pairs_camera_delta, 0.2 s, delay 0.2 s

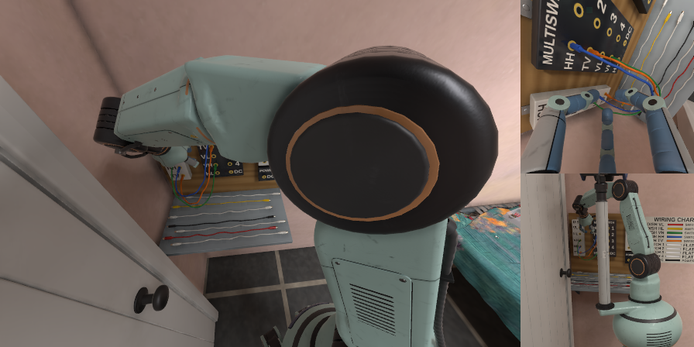R -230 -53 546, -1 10 99, -10 99 -10, 27, tips 0 -22 147, 19 11 147, -18 11 146. Base. Head -25 43. Camera 1544, 0 -73 -69

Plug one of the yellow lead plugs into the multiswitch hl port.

position x=+83 y=+39 z=-14 rotation rx=-2.0 ry=+9.4 rz=+8.6 thumb thumb_x=+0 thumb_y=+1 thumb_z=+0 index index_x=+0 index_y=+0 index_z=+0 middle middle_x=+0 middle_y=+0 middle_z=+0
